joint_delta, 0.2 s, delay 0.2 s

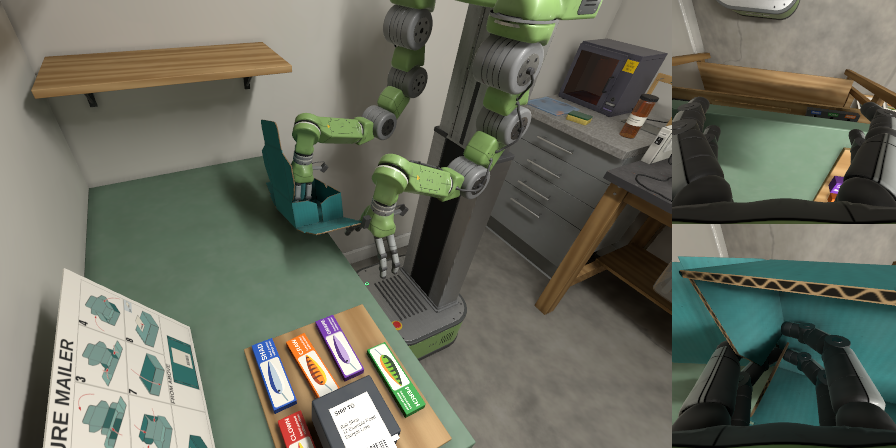R joints -13 -14 45 76 136 121 61, 489 -111 842, 16 0 -99, 0 100 0, 0, tips 18 -9 147, 18 4 143, -18 5 145, -18 -10 147. L joints 7 -24 41 99 62 -144 -34, 406 219 871, 9 -7 -99, -7 100 -7, 126, tips 18 88 136, 18 -88 139, -18 -85 141, -18 88 139. Torso joints 739. Base. Camera 831 803 1550, -37 -68 -64, -89 44 4

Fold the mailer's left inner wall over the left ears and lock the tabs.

R499499487500511483510501t500514494i500486494m500485493r500521490 L451607515385541420391500t500486509i500515507m500513505r500485507 B500500500
